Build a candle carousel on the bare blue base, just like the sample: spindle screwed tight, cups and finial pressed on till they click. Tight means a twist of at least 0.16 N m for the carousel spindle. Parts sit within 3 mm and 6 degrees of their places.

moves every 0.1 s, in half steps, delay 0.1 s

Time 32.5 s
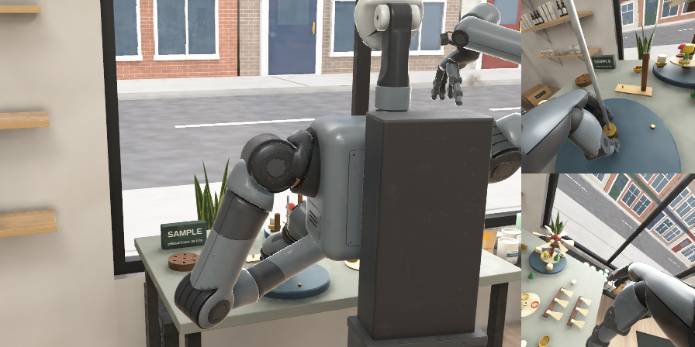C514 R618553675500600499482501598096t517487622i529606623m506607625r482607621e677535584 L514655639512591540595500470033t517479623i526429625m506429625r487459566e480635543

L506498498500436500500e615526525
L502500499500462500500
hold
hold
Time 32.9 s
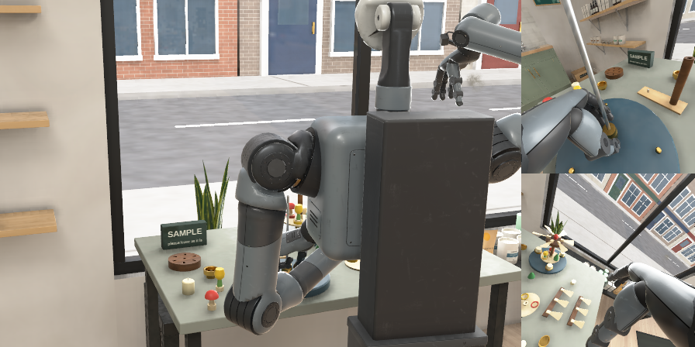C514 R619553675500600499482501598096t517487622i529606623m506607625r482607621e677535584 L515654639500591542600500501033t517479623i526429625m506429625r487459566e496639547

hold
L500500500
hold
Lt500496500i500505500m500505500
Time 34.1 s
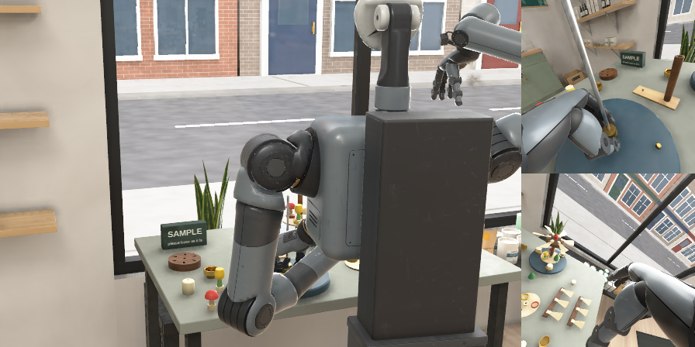C514 R618553675500600499482501598096t517487622i529606623m506607625r482607621e677535584 L514655639508591541598500481022t517478623i525439625m506438625r487459566e491638542

L495500504503584500500t501479495i499509496m500509496r500500498
L495500504503598500500t503466488i499516493m500516493r500500497e367444456
L494498502502602499500t504463485i499518492m500517492
L495498504500604500500t504463485i498519492m500519491r500500497e360406494
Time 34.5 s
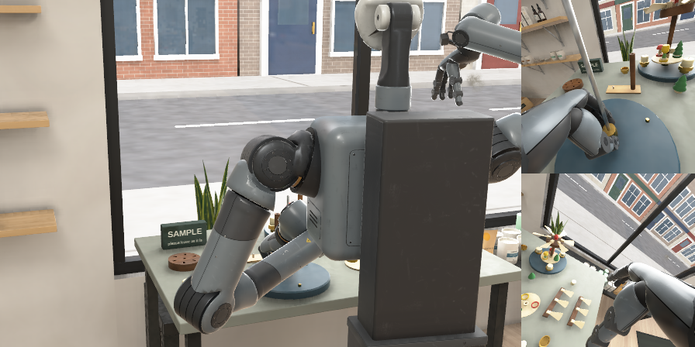C514 R618553675500600499482501598096t517487622i529606623m506607625r482607621e677535584 L515655639532591527564500423018t518474623i525440624m506439624r487459564e466627533

L497500502500604500500t503465486m500520490r500500497
L498500504500600500500i498520492
L500500503500588500500m500521489r500500497
L500500503500580500500
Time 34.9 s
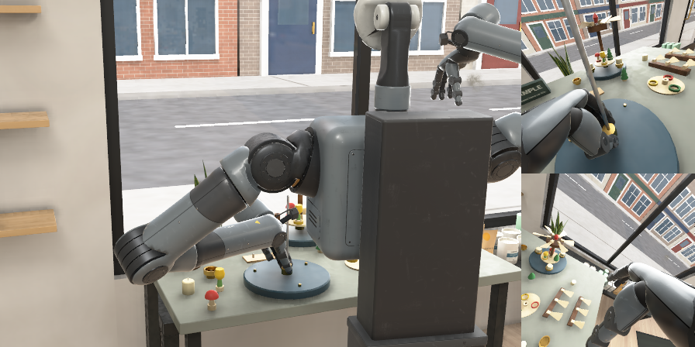C514 R618553675500600499482501598096t517487622i529606623m506607625r482607621e676535583 L515655639542591498496500400017t517473623i525440625m506438625r487459560e441603543

L498500501500574500500
L498500501500568500500r500499498
L497500502500564500500
L497502502500570500500
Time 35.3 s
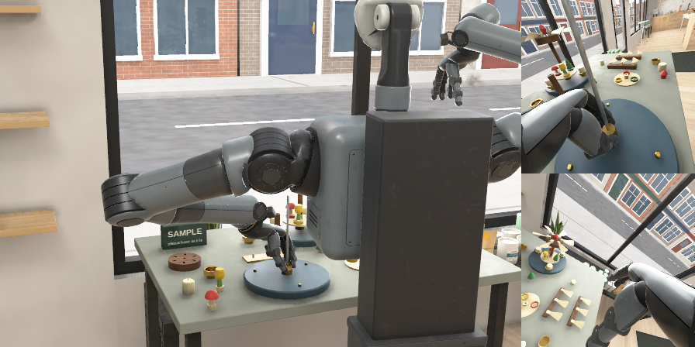C514 R619553675500600499482501598096t517487622i529606623m506607625r482607621e676535583 L515655639535591478446500416017t516473623i525440625m506438625r487459558e434586560

L500500503500582500500r500499499
L501500502500592500500
L502500503500600500500
L504500502500604500500
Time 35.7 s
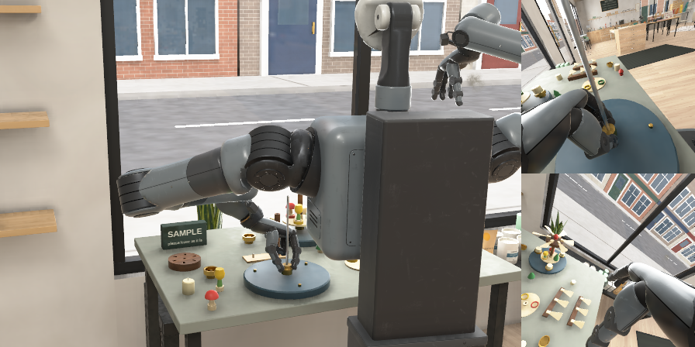C514 R618553675500600499482501598096t517487622i529606623m506607625r482607621e676535583 L515655639515591461406500466017t517472623i525440625m506438625r486458557e442591578

L504500499500604500500
L504502499500604500500e574500600
L504502499501606502500t504468487r500499499
L503502498501598502500e570488575
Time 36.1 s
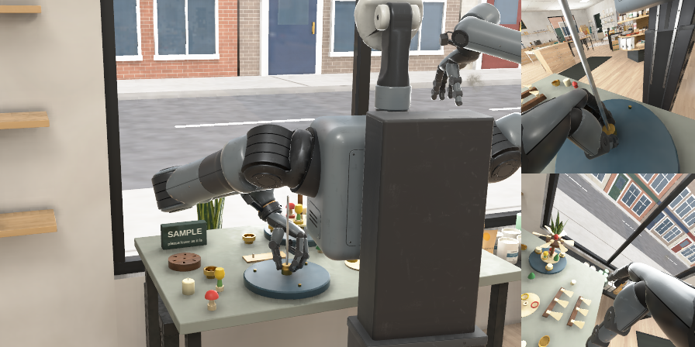C514 R618553675500600499482501598096t517487622i529606623m506607625r482607621e676535583 L515655639483591462409501542017t517473623i525440625m506438625r486457557e457592598

Re501504502 L502502499500578503500t504466486
L502502499500554503500e538484536
L500502500500528500500
hold
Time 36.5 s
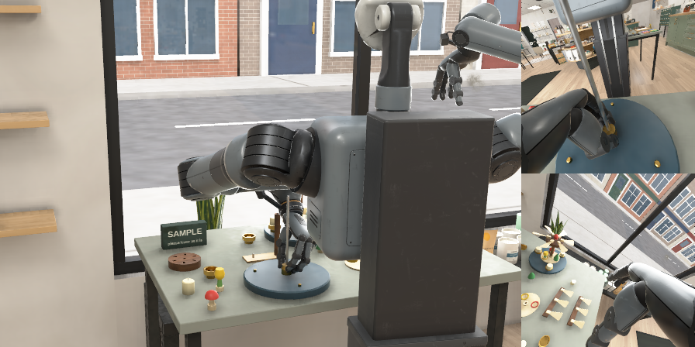C514 R618553675500600499482501598096t517487622i529606623m506607625r482607621e677535584 L515654639469591472435501576017t517473623i525440625m506438625r486457556e465590607

hold
hold
L500500500500500500500
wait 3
Lt503475492i499514495m500515493
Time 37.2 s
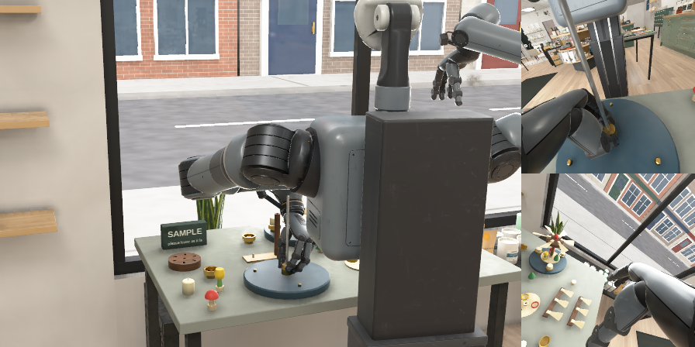C514 R618553675500600499482501598096t517487622i529606623m506607625r482607621e677535584 L515654639469591472435501576017t517473623i525440625m506438625r486457556e465590607

L500502503500494500500t501493498i500504498m500505498
L498502504500470500500t500501500i500499500m500499500
L495502504500442500500t500501500i500499500m500499500
L495500504500418500500t500502500i500499500m500498500
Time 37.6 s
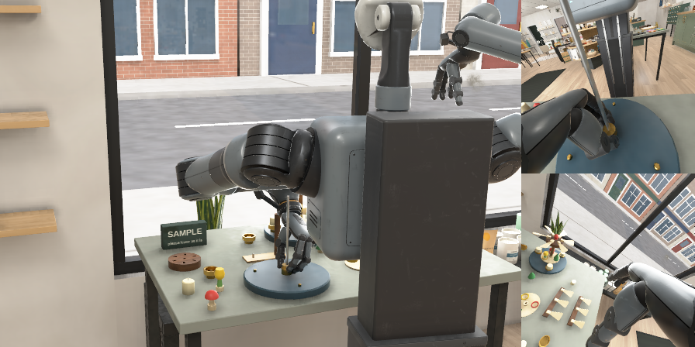C514 R619553675500600499482501598096t517487622i529606623m506607625r482607621e677535584 L515655639475591466420500560021t517475623i525438625m506436625r486457556e461590603

L492500503500402500500t500502500i500498500m500498500e428498432
Re499498498 L491500502499394498500t500505500i501492499m500493499r500501502e420490415
L493498500499392498500t500505500i501489499m500491499r500501505e421484404
Re501504502 L494498499499392498500t500502500i501492499m500494499r500501505
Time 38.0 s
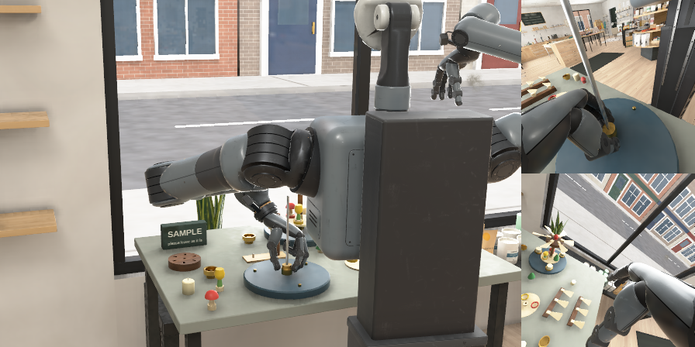C514 R618553675500600499482501598096t517487622i529606623m506607625r482607621e676535583 L514655639504591458401500489032t517479623i526431624m506430625r487458558e445589587

L494498499502396499500t500499500i500497500m500498500r500501505
L495500496502408499500m500501500r500501505
L496500495500418497500i500501501r500501504
L498500497500426497500r500501504
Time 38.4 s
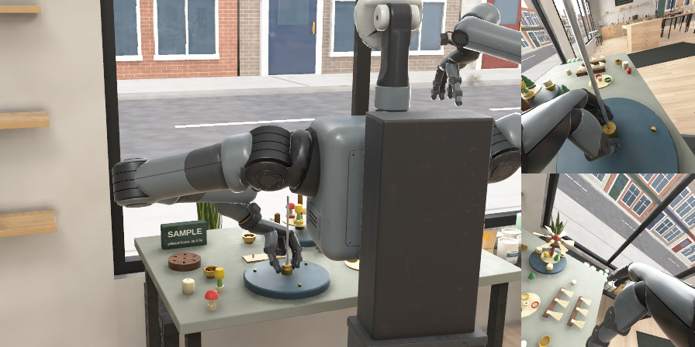C514 R618553675500600499482501598096t517487622i529606623m506607625r482607621e677535584 L514655639530591471431499428034t517478623i526428625m506428625r487459565e435582568

L499500496500434497500i500501500r500501502
L502498493500440497500t499500501e496530435
Re499498498 L504498495502442499500
L502500496502434499500
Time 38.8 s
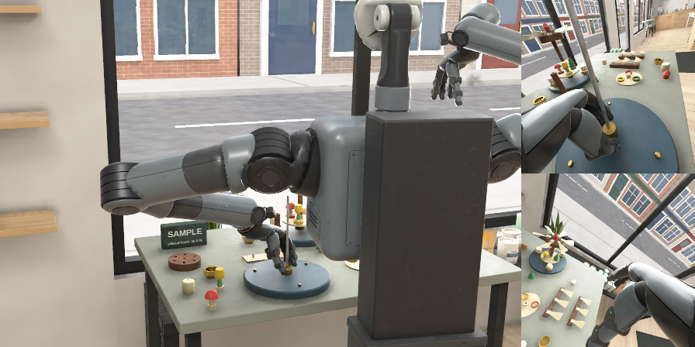C514 R618553675500600499482501598096t517487622i529606623m506607625r482607621e677536584 L514655639540591487470500405033t517479624i526429625m506428625r487460567e434586555

L501500494502424499500
L498500494500414500500
L498500497500404500500
L500500497501396502500
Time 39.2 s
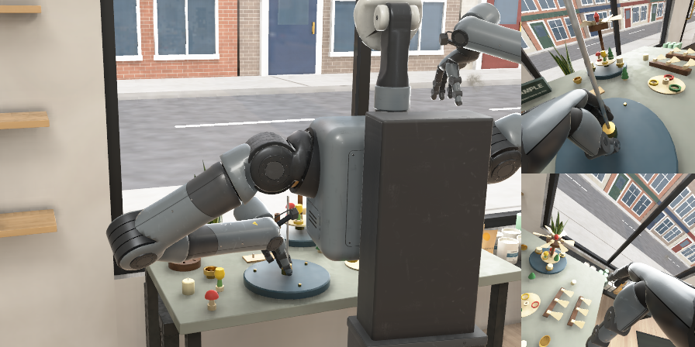C514 R618553675500600499482501598096t517487622i529606623m506607625r482607621e676535583 L514655639540591512530499405033t516478624i526429625m506428625r487460567e446611539

L502500496501392502500
L505500496500392500500e639602514
Re500500500 L506500495500394500500
L506500498500398500500
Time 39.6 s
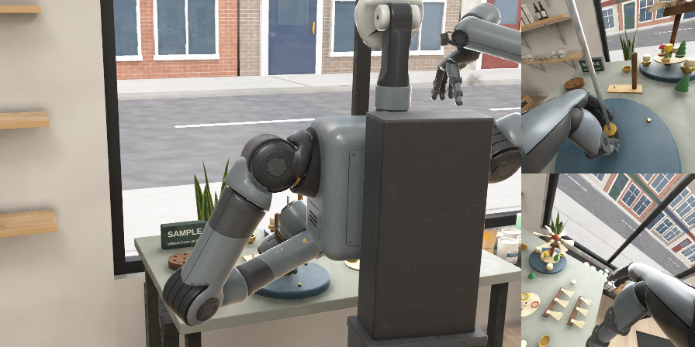C514 R618553675500600500482500598096t517487622i529606623m506607625r482607621e676535583 L514655639520591538589500455033t516478624i526429625m506428625r487460567e475633540

L507500500498414501500e633542544
L507498500498438501500e609522530
L503500498498466501500
hold
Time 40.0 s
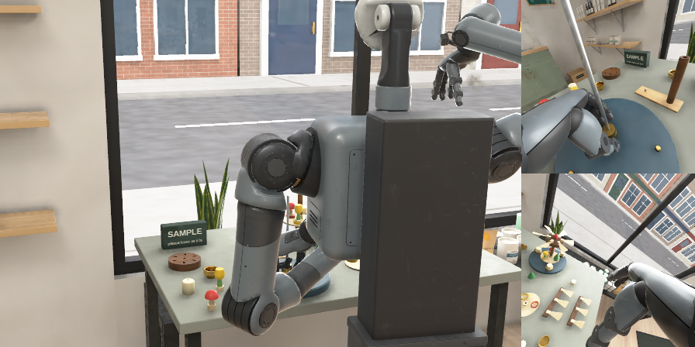C514 R619553675500600499482501598096t517487622i529606623m506607625r482607621e676535583 L515655639500591542600500500033t516478624i526429625m506428625r487460567e497639546

hold
hold
Lt500496500i500503500m500503500
L501498502500502500500t500493500i500505500m500505500
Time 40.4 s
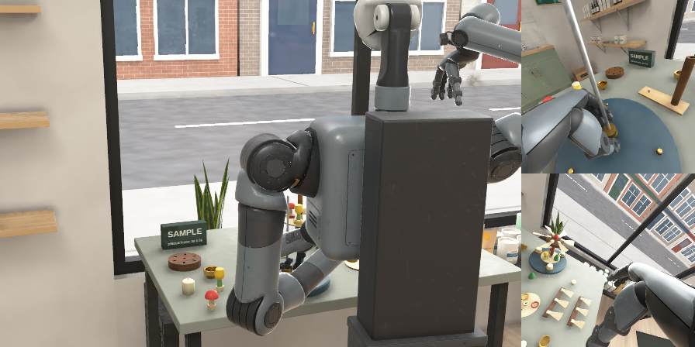C514 R618553675500600499482501598096t517487622i529606623m506607625r482607621e676535583 L515655639500591542600500501032t516478624i526429625m506429625r487460567e497639546

L500498500500504500500m500505500
L497500500500504500500t501499499i500505500m500505500
L497500500500508500500i500505500m500505500
L497500500501516502500i500505500m500505500
